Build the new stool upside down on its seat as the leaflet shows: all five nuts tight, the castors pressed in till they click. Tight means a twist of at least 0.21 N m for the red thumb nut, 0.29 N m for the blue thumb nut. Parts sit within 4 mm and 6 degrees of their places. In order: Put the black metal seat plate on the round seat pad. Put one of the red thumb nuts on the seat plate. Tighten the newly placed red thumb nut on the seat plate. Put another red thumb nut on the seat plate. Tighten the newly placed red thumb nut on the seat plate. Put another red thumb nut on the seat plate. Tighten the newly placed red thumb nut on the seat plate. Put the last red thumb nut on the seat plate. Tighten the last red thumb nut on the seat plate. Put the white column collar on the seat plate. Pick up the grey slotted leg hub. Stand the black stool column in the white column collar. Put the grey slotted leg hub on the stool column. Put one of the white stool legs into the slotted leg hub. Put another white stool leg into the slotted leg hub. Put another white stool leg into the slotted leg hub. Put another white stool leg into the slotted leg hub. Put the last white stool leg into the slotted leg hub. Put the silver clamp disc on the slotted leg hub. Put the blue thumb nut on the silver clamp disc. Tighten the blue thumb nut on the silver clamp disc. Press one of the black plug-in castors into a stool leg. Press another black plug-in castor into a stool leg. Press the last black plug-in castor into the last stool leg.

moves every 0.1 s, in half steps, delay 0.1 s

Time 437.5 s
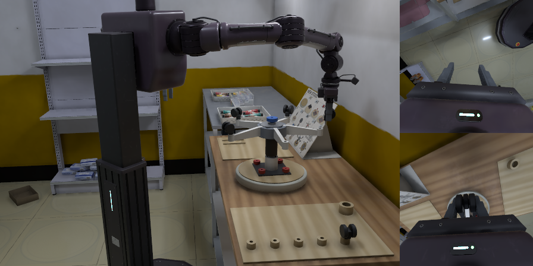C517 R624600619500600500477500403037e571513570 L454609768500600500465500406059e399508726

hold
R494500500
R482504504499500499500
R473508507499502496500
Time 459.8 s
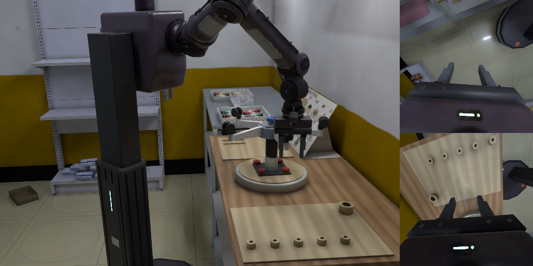C517 R570608540500600500401500513052e522489511 L454609768500600500465500406059e400508726

hold
R492482517500506500500
R483462540500514500486e486500494
R476448564500524500500e487504493
R468444584500532500500e499508496
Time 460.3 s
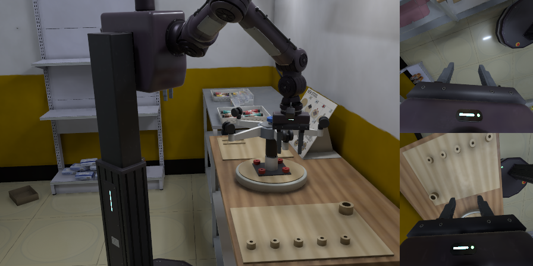C517 R569604544500600500402500518052e520489511 L454608768500600500465500406059e400508726

R462454598500538500500e520518500
R459470609500542500500e545532506
R458490613500544500500e574546517
R458508613500546500500
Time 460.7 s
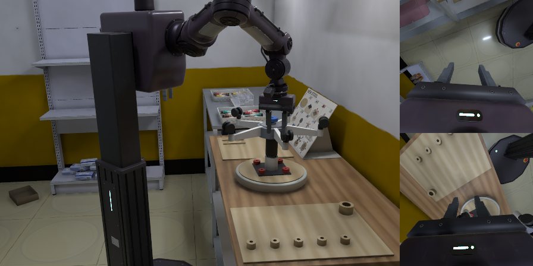C517 R561594566500600500410500544038e523492511 L453609768500600500465500406059e400508726

R459522612500546500500
R459528606501542501500
R468522584503532500500
R478516557501524499500
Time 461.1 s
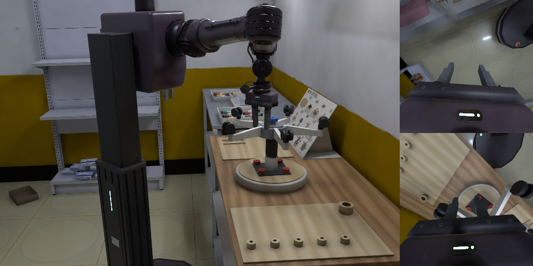C517 R552598590500600500430500571038e546507521 L454609768500600500465500406059e400508726

R479514544500520500500
R479512544500518500500
R482512547500518500500
R483512548500518500500
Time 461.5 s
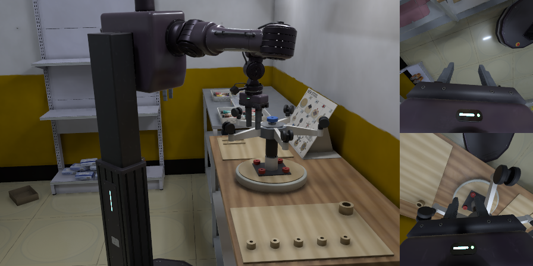C517 R547602602500600500442500582038e556518531 L453609768500600500465500406059e400508726

R483508545500518500500e538502561
R483506545501518499500e533500564
R482510544501518499500e528508562
R483516537500516500500e524506558
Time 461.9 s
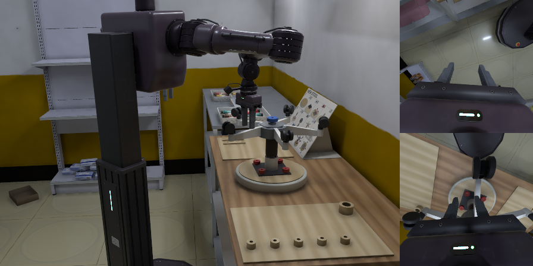C517 R544604613500600500454500589038e564522544 L454609768500600500465500406059e400508726

R487520527500510500500e519500544
R493530513e511498525
R499536501e506500514
R500536497
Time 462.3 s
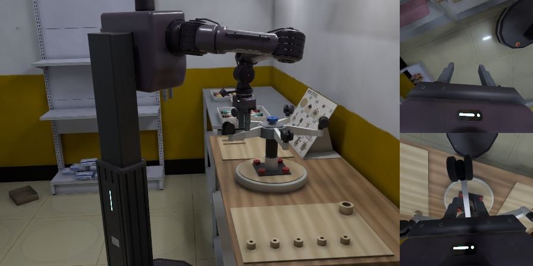C517 R541609619500600499462501592038e568522554 L454609769500600500465500406059e400508726

R499528496
R497514497
hold
hold
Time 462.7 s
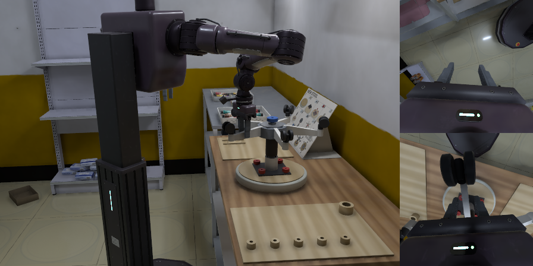C517 R541615619500600500462501592038e568523555 L454609768500600500465500406059e400508726

hold
R500500497
R500500497500502500473
hold
hold
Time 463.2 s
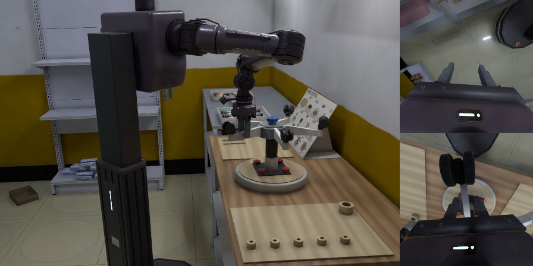C517 R541615619500600500462501593038e568524555 L454609768500600500465500406059e400508726

hold
hold
hold
hold
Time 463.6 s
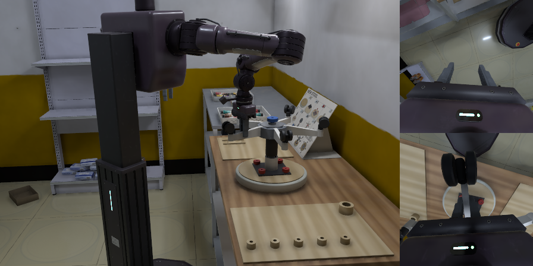C517 R541615619500600500462500593014e568524555 L454609768500600500465500406059e400508726

hold
hold
R500498497
hold
R501498496
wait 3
R500498497500500500522
hold
hold
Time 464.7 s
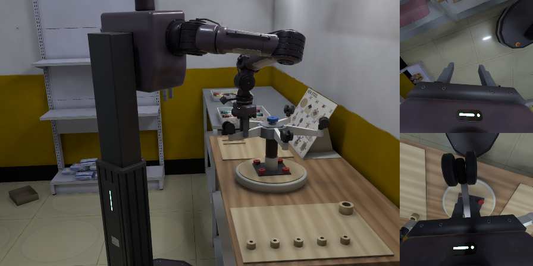C517 R542615619500600500462500592014e568523555 L454609768500600500465500406059e400508726

hold
hold
hold
hold
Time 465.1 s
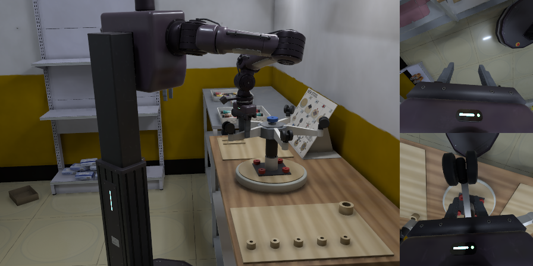C517 R542615619500600500462500592036e568523555 L454609768500600500465500406059e400508726

hold
R499500501500500500488
R499500501500500500476
hold
hold
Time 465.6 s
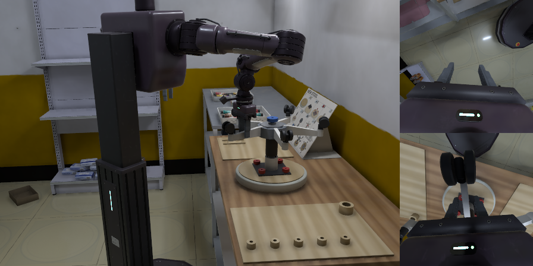C517 R542615619500600499462501592036e568524555 L454609768500600500465500406059e400508726

hold
hold
R499498499
hold
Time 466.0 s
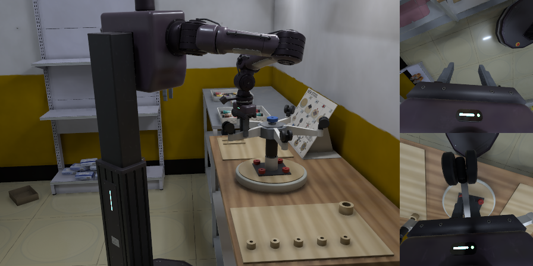C517 R542615620500600499462501592014e568524555 L454609768500600500465500406059e400508726

R499498499500500500497
hold
hold
R499500499501500499522
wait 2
R500498497
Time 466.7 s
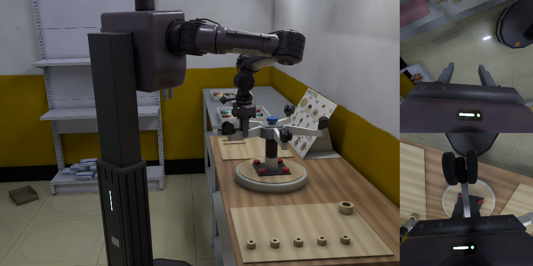C517 R541615620500600500462500592014e568524555 L454609768500600500465500406059e400508726

hold
hold
hold
hold
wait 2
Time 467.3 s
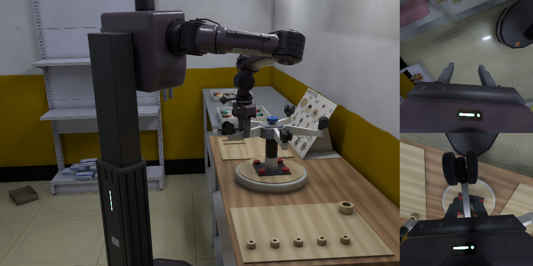C517 R542615619501600500462500592036e568524555 L454609768500600500465500406059e400508726

R499476499
R500452494e500476497
R507448476500498500500e493468473
R515456453500494500500
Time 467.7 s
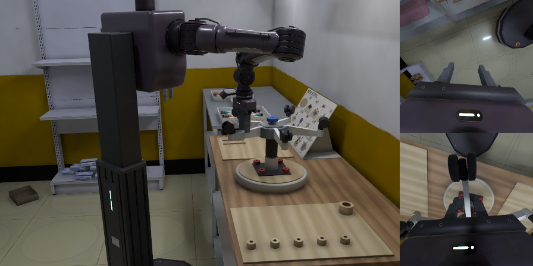C517 R542608619501600500461500592036e568521554 L454609768500600500465500406059e400508726

R525472424499488501500
R534488401499484501500
R538498388500484500500
R538498388500484500500
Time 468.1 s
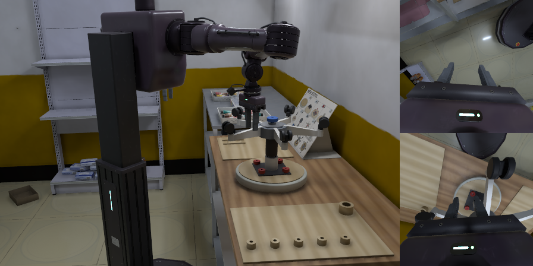C517 R548604601500600500453500588036e558517534 L454609768500600500465500406059e400508726

R538498391500482500500
R536500392500482500500e406464432 Le506502500
R538500391499482501500e416450451
R538496391499482501500
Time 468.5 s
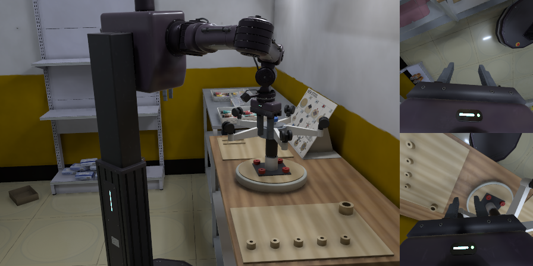C517 R557604577500600500442500581036e536512513 L454609768500600500465500406059e400508726

R538496391500482500500
R535500391499484499500
R534500398499484499500e458486489
R531500409500486500500e470492493
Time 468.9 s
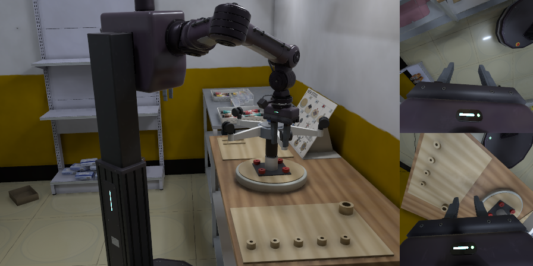C517 R565603553500600500432500573036e519504506 L454609768500600500465500406059e400508726

R522500432500490500500e482494496
R514498455500492500500
R508498477
hold
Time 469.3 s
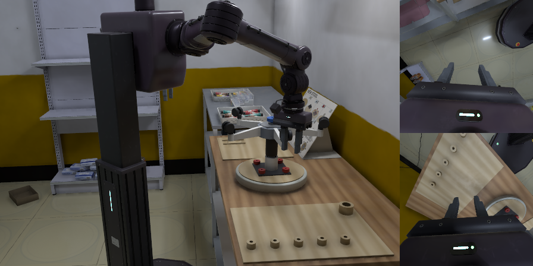C517 R570603540499600500427499568036e514502505 L454609768500600500465500406059e400508726

hold
hold
R496498499
hold
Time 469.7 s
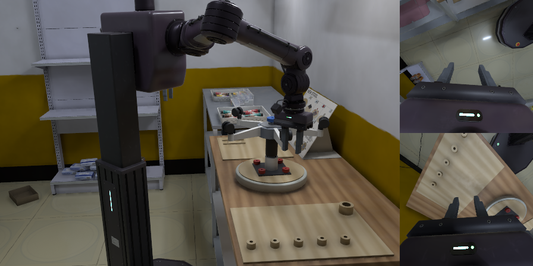C517 R571603540499600500427499568036e514502505 L454609768500600500465500406059e400508726

hold
hold
hold
hold
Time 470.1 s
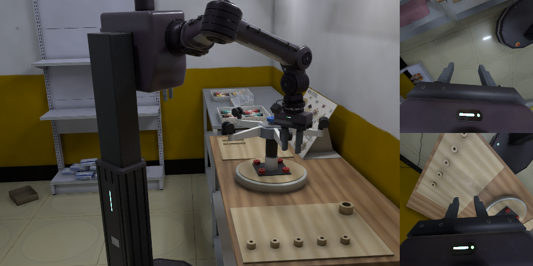C517 R570603540499600500427500568036e514502505 L454609768500600500465500406059e400508726

hold
hold
hold
hold
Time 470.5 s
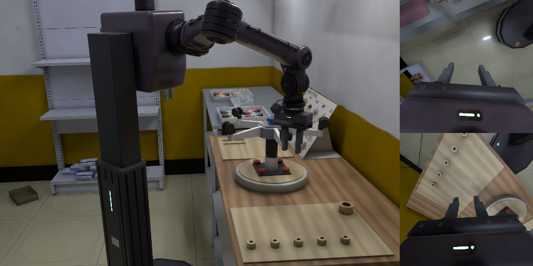C517 R570603540499600500427500568036e514502505 L454609768500600500465500406059e400508726

done
